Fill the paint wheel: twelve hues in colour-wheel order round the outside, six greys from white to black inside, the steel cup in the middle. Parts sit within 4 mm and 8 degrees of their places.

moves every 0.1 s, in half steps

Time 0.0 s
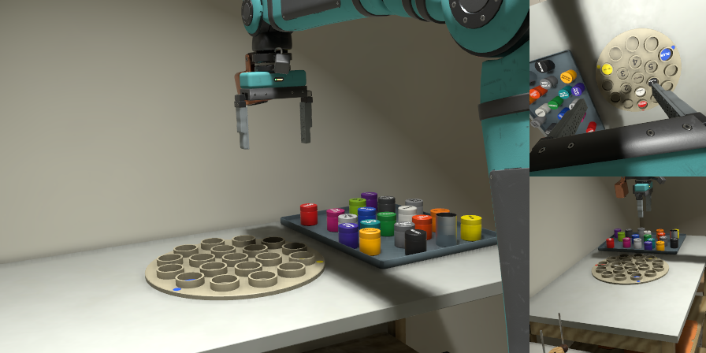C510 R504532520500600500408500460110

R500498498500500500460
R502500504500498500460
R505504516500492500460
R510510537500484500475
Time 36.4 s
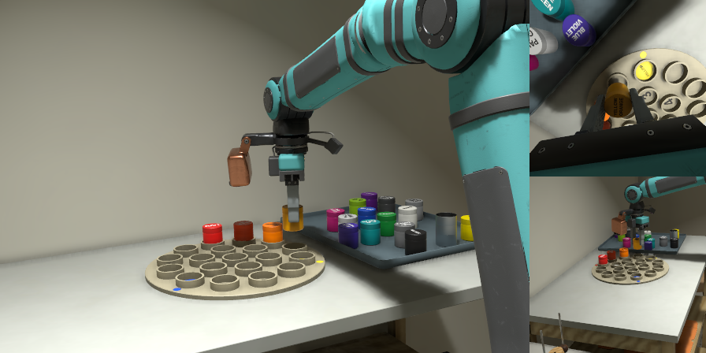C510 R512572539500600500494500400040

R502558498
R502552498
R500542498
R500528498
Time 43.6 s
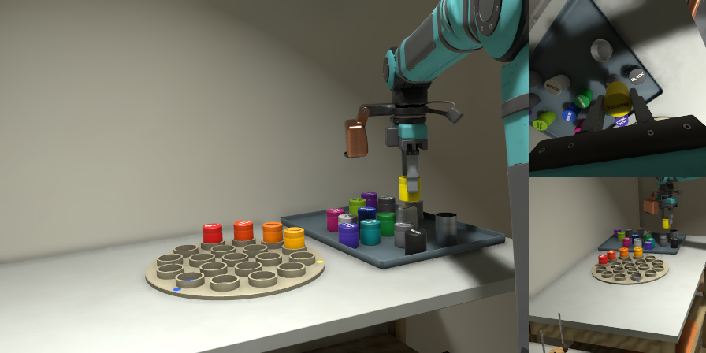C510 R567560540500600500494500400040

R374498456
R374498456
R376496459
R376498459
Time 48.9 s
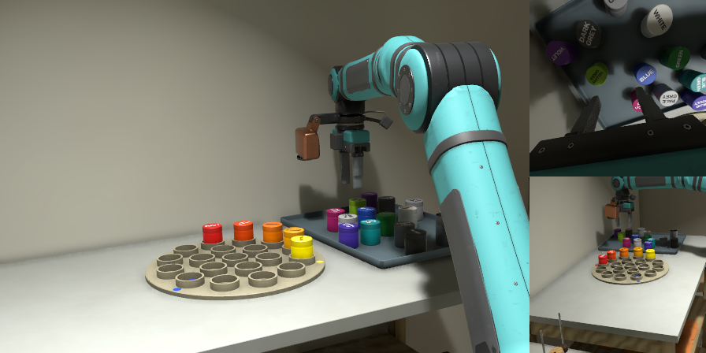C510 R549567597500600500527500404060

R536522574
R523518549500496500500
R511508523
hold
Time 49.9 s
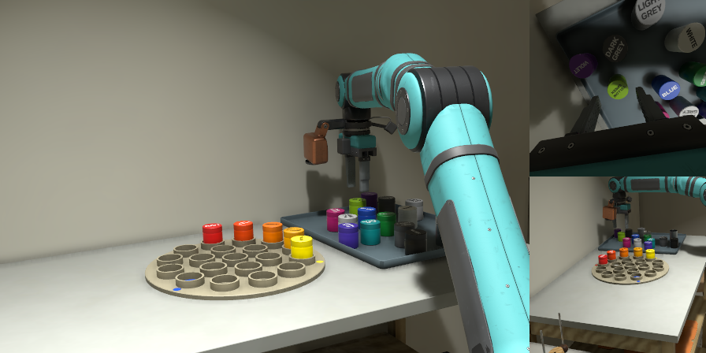C510 R553572606500600500530500405060

R500552498
R500556498
R498548498
R498536496
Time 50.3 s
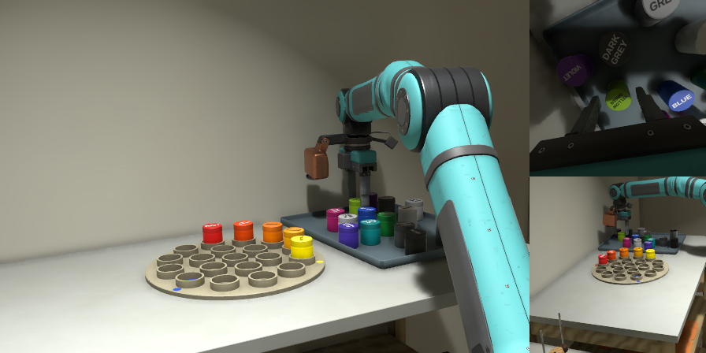C510 R553581606500600500530500405060

R498520496
R500508496502500500476
R500502498
R500500498
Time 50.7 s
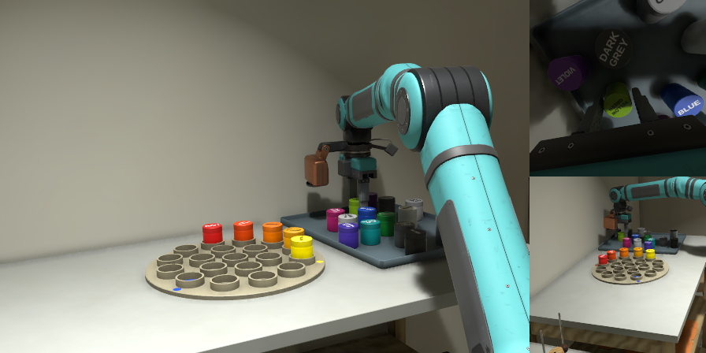C510 R553584606500600500530500405040

hold
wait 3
R498486498500500500504
R498468498
R496434492
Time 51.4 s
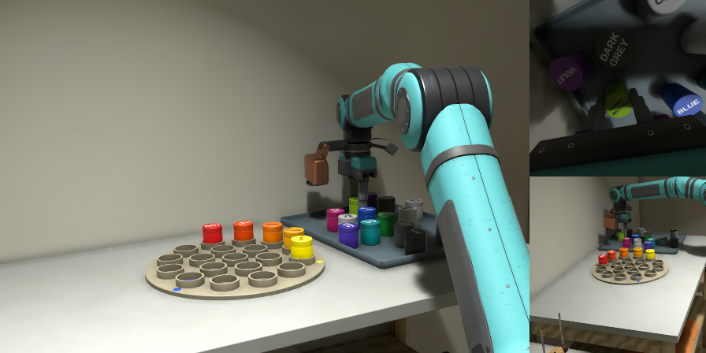C510 R553583606500600500530500405040

R491410479
R479406449
R463422418500502498500
R450450393500506498500
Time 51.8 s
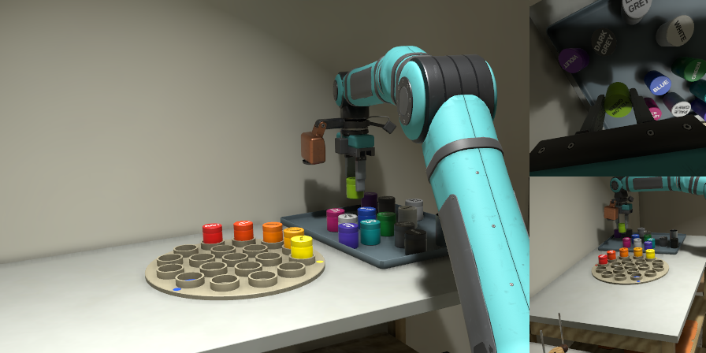C510 R551569599500600500529500404040

R445474381500508500500
R443490374500510500500
R443496374500510502500
R441496372498510500500
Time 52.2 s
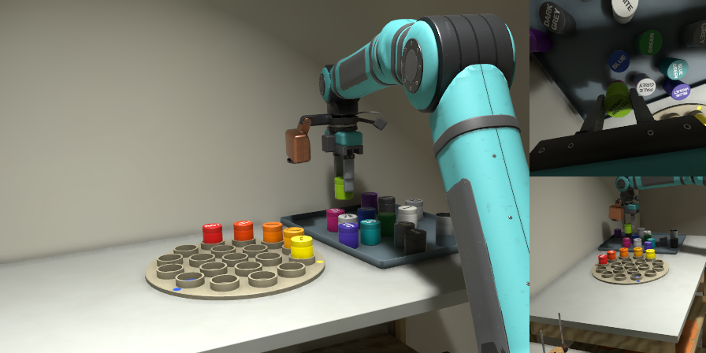C510 R541566578500600501524500403040

R443496374498510500500
R443496372498510500500
R443496374500512502500
R443496372500512502500
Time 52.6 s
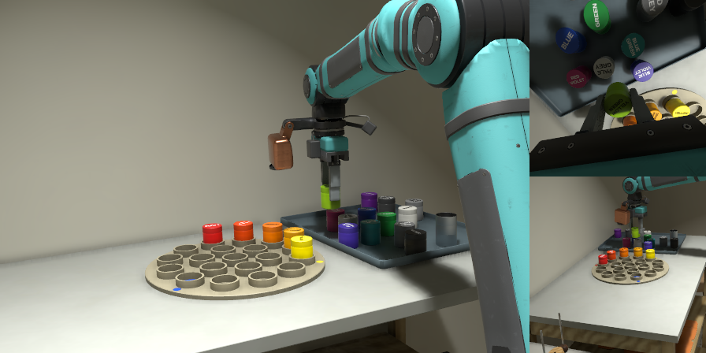C510 R531566557500600500518500402040

R443496374500512502500
R443496372500512500500
R443498374500510500500
R443498374500510500500
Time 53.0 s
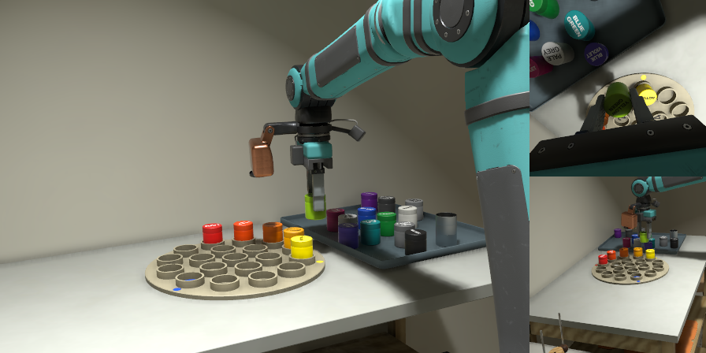C510 R521566535500600501511500401040

R445502377498510500500
R447506381498508502500
R452510391498508502500
R463512414
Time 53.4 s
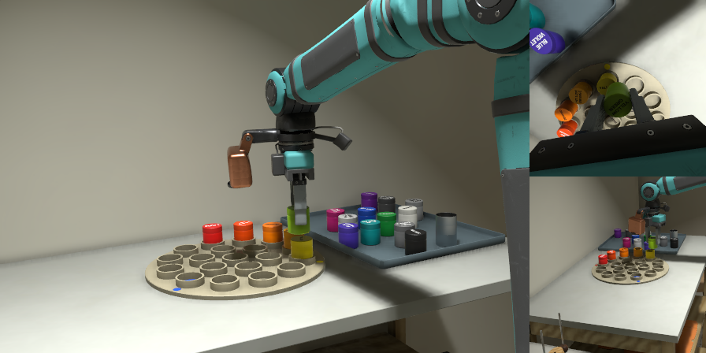C510 R512567515500600500506500400040

R475510440
R486506467
R495500486500500500500
hold
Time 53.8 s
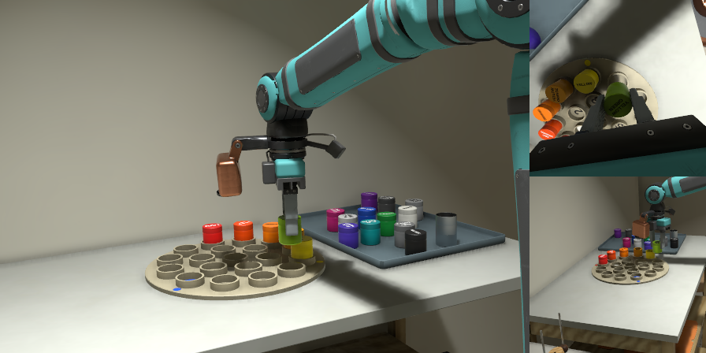C510 R509569507500600500505500400040

hold
hold
R500516500
R500534500
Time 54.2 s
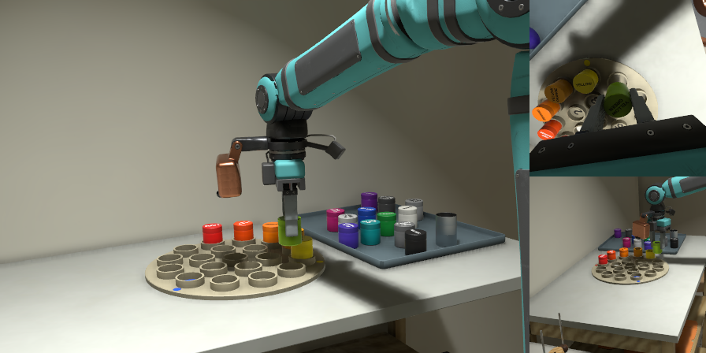C510 R509570507500600500505500400040

R500554498
R500558498
R502552498
R502542498
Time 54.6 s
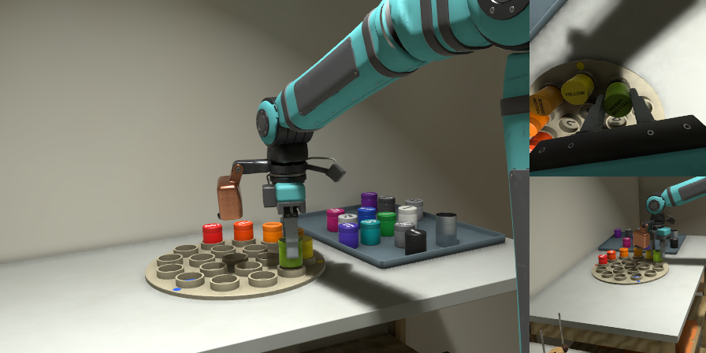C510 R509580507500600500505500400040

R502528498
R500518498
hold
hold
hold
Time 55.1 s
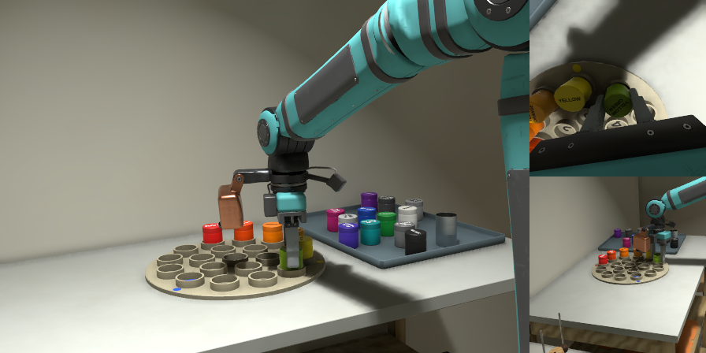C510 R509583507500600500505500400040

R500498500500500500512
R500496500
R500486500
R502470498
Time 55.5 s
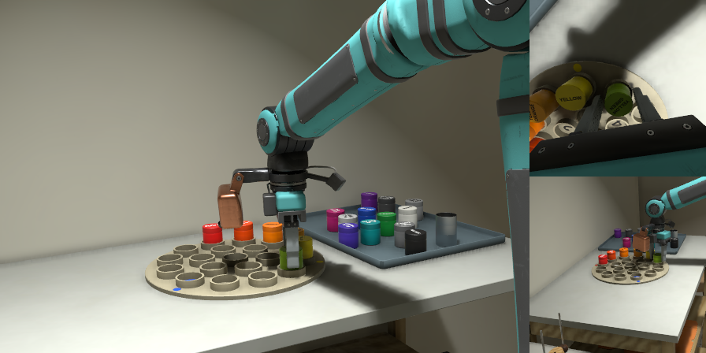C510 R509582507500600500505500400052

R506440502
R513418511
R532414534
R555428559500500500508
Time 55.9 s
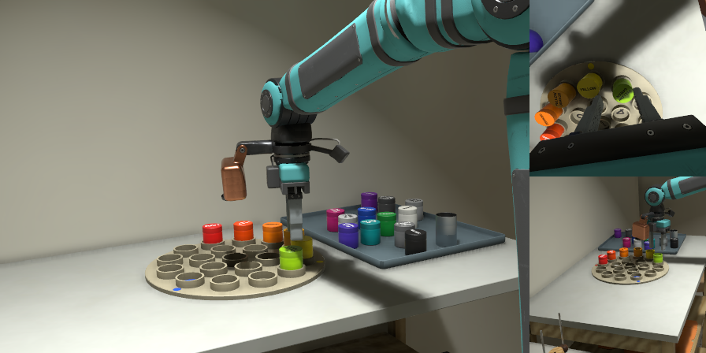C510 R512570511500600500505500400052

R575454581
R587476591
R591490596
R590496598
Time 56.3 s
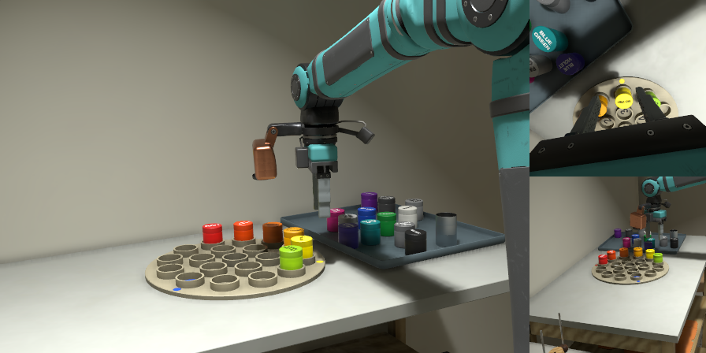C510 R526566526500600499505499400060

R590498598
R589498595
R589498595
R589498595
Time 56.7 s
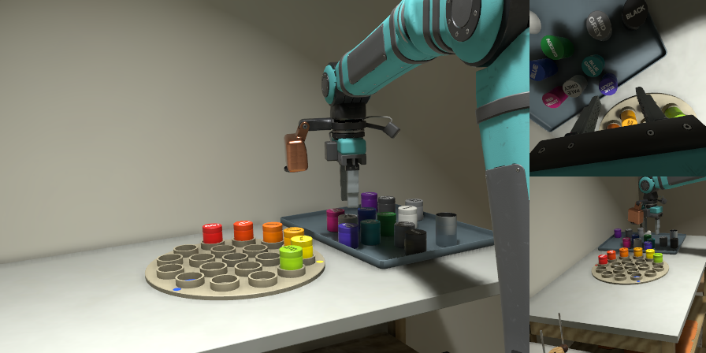C510 R541566544500600499505499400060

R591502596
R589508593
R583516589
R573524580
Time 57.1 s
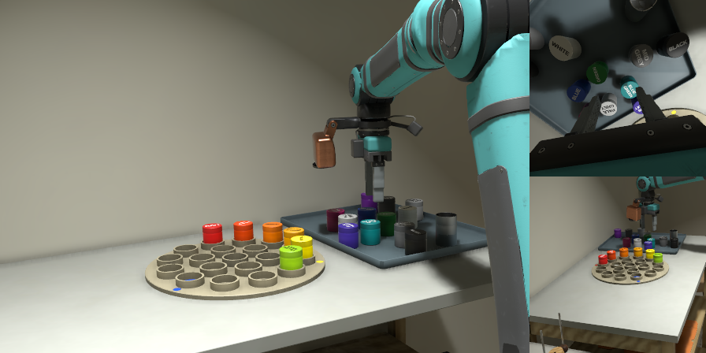C510 R556568560500600499505499400060

R556522561
R538518540
R519508519
hold
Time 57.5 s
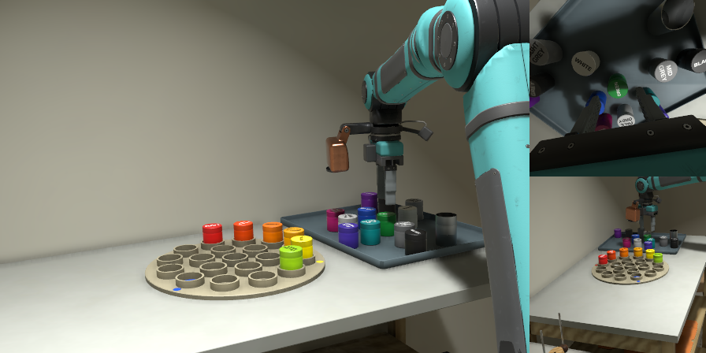C510 R563571567500600500505500400060

hold
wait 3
R498496496
R496496496
hold
